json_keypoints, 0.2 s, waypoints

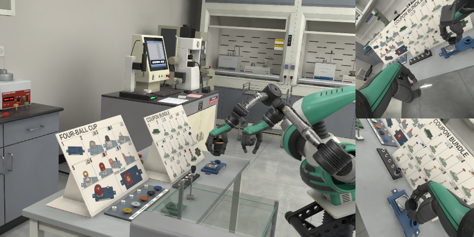R 545 -157 94, -1 0 -100, 100 0 -1, 31, tips 16 22 124, 24 68 126, 7 68 126, -10 43 56, -22 41 51. L 462 82 172, 1 1 -100, -98 21 0, 9, tips 15 -29 125, 15 -64 125, 6 -44 74, -10 -40 66, -21 -39 60. Base. Camera 969 1602 612, -13 -97 -20, -99 11 7
{"right": {"points": [545.5, -157.2, 213.8, 519.2, -157.0, 94.0, 570.4, -157.1, 93.7], "thumb": [15.7, 21.9, 124.5], "index": [24.2, 68.2, 125.6], "middle": [6.5, 67.9, 125.5], "ring": [-9.9, 42.9, 55.8], "little": [-21.7, 41.3, 50.6]}, "left": {"points": [461.3, 80.8, 292.4, 447.6, 84.9, 172.4, 476.2, 78.8, 172.5], "thumb": [14.8, -29.3, 124.5], "index": [15.3, -63.6, 125.2], "middle": [6.4, -43.6, 74.3], "ring": [-10.0, -40.3, 66.2], "little": [-21.5, -39.3, 59.7]}, "base": [0.0, 0.0, 0.000]}

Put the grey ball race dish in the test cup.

{"right": {"points": [557.0, -157.4, 192.6, 538.9, -156.5, 72.5, 575.6, -156.3, 72.6], "thumb": [16.9, 38.0, 121.4], "index": [22.9, 59.4, 123.6], "middle": [6.3, 60.5, 123.2], "ring": [-10.0, 43.2, 55.7], "little": [-20.6, 39.5, 52.1]}, "left": {"points": [460.7, 80.9, 292.8, 446.7, 85.0, 172.7, 476.0, 78.8, 172.8], "thumb": [14.6, -29.4, 124.5], "index": [14.7, -64.0, 125.7], "middle": [6.3, -43.5, 74.3], "little": [-21.3, -39.3, 59.8]}, "base": [0.4, 0.0, 0.000]}
